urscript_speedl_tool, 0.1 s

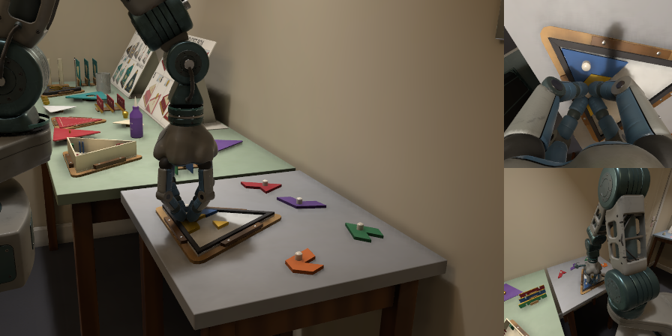R -107 368 899, -1 100 0, 75 1 -66, 8, tips 0 -13 157, 14 0 157, 0 14 158, -13 0 157. Base. Camera 402, 1 30 95, 100 -3 0

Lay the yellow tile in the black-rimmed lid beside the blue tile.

speedl(in_tool([0.000, 0.000, 0.000, 0.00, 0.00, 0.00]), a=5)
rq_move(255)
set_thumb([0.000, 0.000, 0.000])
set_index([0.012, 0.000, 0.004])
set_middle([0.000, 0.000, 0.000])
set_ring([0.000, 0.000, 0.000])
set_base([0.000, 0.000, 0.00])
